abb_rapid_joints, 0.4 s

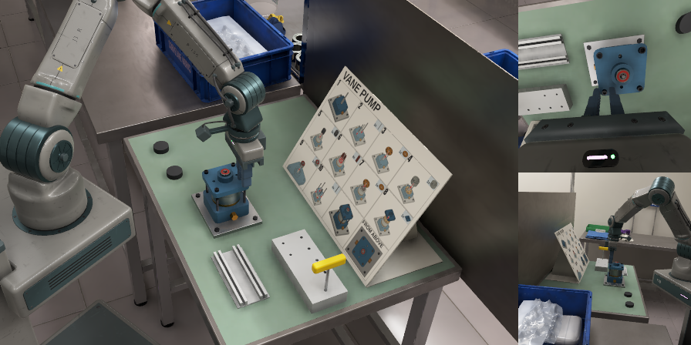R joints -15 45 -71 122 55 55 120, 379 -264 116, 1 0 -100, 48 88 0, 16. Torso joints 509. Base. Camera -439 -954 1047, 60 47 -65, 63 -78 1
MoveAbsJ [-14.9,44.8,-71.5,122.3,55.0,55.2,120.2], vmax, fine, tool0;
g_MoveTo 16.0;
Set_torso [509.0];
Set_base [0.0,0.0,0.0];

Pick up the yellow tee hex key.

MoveAbsJ [-12.1,41.6,-73.1,118.6,49.0,58.1,114.4], vmax, fine, tool0;
g_MoveTo 49.6;
